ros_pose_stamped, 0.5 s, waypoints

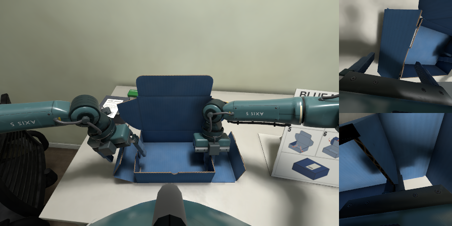R 376 -137 18, -37 -1 -93, 1 -100 0, 3. L 380 141 81, 0 -28 -96, 0 -96 28, 110. Base. Head 0 44. Camera 110 0 533, 72 0 -69, 0 -100 0
right_pose: {position: {x: 0.3761, y: -0.1367, z: 0.0179}, orientation: {x: 0.982, y: 0.005, z: -0.189, w: 0.002}}
right_gripper: {position: 0.0030}
left_pose: {position: {x: 0.3797, y: 0.1411, z: 0.0806}, orientation: {x: 0.990, y: 0.003, z: 0.000, w: 0.142}}
left_gripper: {position: 0.1100}
base: {forward: 0.0000, left: 0.0000, turn_left: 0.000}
head: {pan: 0.000, tilt: 0.769}

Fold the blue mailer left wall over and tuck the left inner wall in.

right_pose: {position: {x: 0.3733, y: -0.1376, z: 0.0100}, orientation: {x: 0.979, y: 0.003, z: -0.205, w: 0.002}}
right_gripper: {position: 0.0055}
left_pose: {position: {x: 0.3799, y: 0.1234, z: 0.0725}, orientation: {x: 0.989, y: 0.002, z: 0.002, w: 0.146}}
